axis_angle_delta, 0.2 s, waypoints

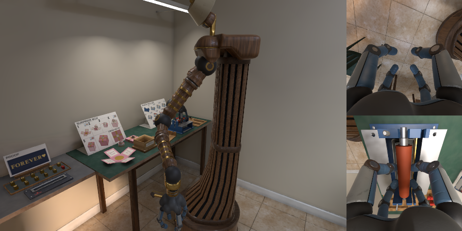R 278 -576 102, 0 0 -100, 22 -98 0, 52, tips 0 -37 178, 35 0 178, 1 35 177, -36 -1 178. L 257 739 -3, 0 0 -100, 52 -86 0, 59, tips 0 40 179, 39 0 179, 0 -39 179, -39 0 179. Base. Camera 190 1549 826, 8 -95 -30, -100 -8 0

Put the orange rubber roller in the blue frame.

right position: 0.0 0.0 -0.1; rotation: -0.86 0.45 -0.25 0.2; gripper: 6.3; thumb: 0.0 -0.6 0.0; index: 0.5 0.0 0.0; middle: -0.1 0.6 0.0; ring: -0.6 0.1 0.0
left position: 0.0 -0.1 0.1; gripper: 5.9; thumb: 0.0 0.0 0.0; index: 0.1 0.0 0.0; middle: 0.0 0.0 0.0; ring: 0.0 0.0 0.0
base: 0.0 0.1 0.0
